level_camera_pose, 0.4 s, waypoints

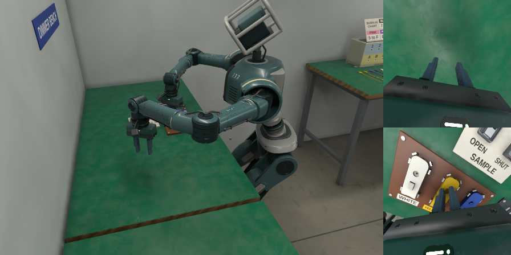R -120 720 1371, -1 100 0, -86 -1 51, 11. L -210 667 974, -1 100 0, -95 -1 31, 44. Base. Camera 1560, -1 50 87, 100 2 0
R470680593499600500414499551011 L448667493499600500405499531044 B500500500

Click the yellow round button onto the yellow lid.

R470681592499600501414499551008 L447667493
